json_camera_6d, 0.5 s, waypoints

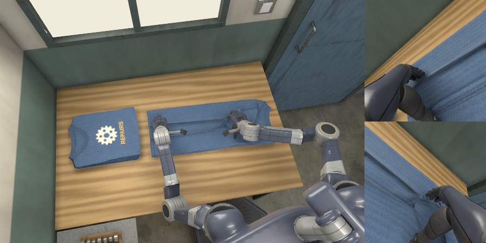R 259 25 1370, -2 39 92, -18 -91 38, 96, tips 15 -12 123, 21 105 124, 4 107 125, -13 107 121, -28 104 102. L -97 45 1389, -2 37 93, 17 92 -36, 96, tips 15 13 123, 21 -106 124, 4 -107 125, -13 -107 122, -27 -101 104. Base. Camera 1314, 2 -39 -92
{"right": {"position": [0.259, 0.025, 1.370], "rotation": [-0.984, 0.156, -0.084, -0.176, -0.908, 0.381], "gripper": 0.096, "thumb": [0.015, -0.012, 0.123], "index": [0.021, 0.105, 0.124], "middle": [0.004, 0.107, 0.125], "ring": [-0.013, 0.107, 0.121], "little": [-0.028, 0.104, 0.102]}, "left": {"position": [-0.097, 0.045, 1.389], "rotation": [0.985, -0.148, 0.086, 0.170, 0.916, -0.363], "gripper": 0.096, "thumb": [0.015, 0.013, 0.123], "index": [0.021, -0.106, 0.124], "middle": [0.004, -0.107, 0.125], "ring": [-0.013, -0.107, 0.122], "little": [-0.027, -0.101, 0.104]}, "base": [0.000, 0.000, 0.000]}

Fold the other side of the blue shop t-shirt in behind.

{"right": {"position": [0.259, 0.029, 1.380], "rotation": [-0.984, 0.156, -0.084, -0.176, -0.907, 0.382], "gripper": 0.096, "thumb": [0.015, -0.012, 0.123], "index": [0.021, 0.106, 0.124], "middle": [0.004, 0.106, 0.126], "ring": [-0.012, 0.107, 0.122], "little": [-0.028, 0.104, 0.102]}, "left": {"position": [-0.097, 0.048, 1.396], "rotation": [0.985, -0.150, 0.080, 0.169, 0.911, -0.375], "gripper": 0.096, "thumb": [0.016, 0.008, 0.124], "index": [0.021, -0.106, 0.124], "middle": [0.004, -0.106, 0.125], "ring": [-0.013, -0.107, 0.122], "little": [-0.028, -0.104, 0.102]}, "base": [0.001, 0.000, 0.000]}
